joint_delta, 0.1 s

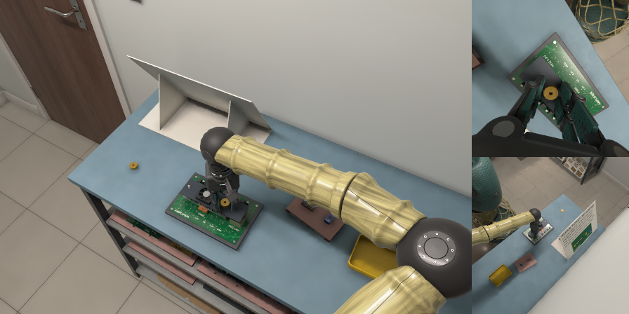R joints 126 40 58 114 -67 -74 -133, 657 -133 88, 0 -1 -100, -28 96 -1, 29. Torso joints 523. Base. Camera 129 -306 997, 59 15 -79, 22 -98 -3

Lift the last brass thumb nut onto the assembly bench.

R525489468502514526751500 B500500500
